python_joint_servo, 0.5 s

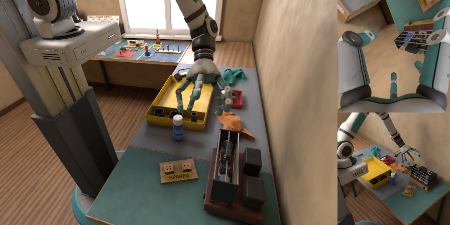R joints -7 43 108 112 -51 -132, 594 -112 299, 15 -71 -69, 97 25 -5, 120, tips 0 -68 146, 112 -36 130, 40 55 147, -40 55 147, -112 -36 130. Torso joints 871. Base. Camera 636 -552 632, -26 74 -62, 96 29 -6
arm.servo_j([-0.129, 0.746, 1.888, 1.948, -0.887, -2.311])
arm.gripper.move(0.120)
arm.move_thumb(0.000, -0.068, 0.146)
arm.move_index(0.112, -0.036, 0.130)
arm.move_middle(0.040, 0.055, 0.147)
arm.move_ring(-0.040, 0.055, 0.147)
arm.move_little(-0.112, -0.036, 0.130)
torso.move(0.871)
base.move(0.000, 0.000, 0.000)

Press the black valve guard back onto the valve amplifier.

finish()
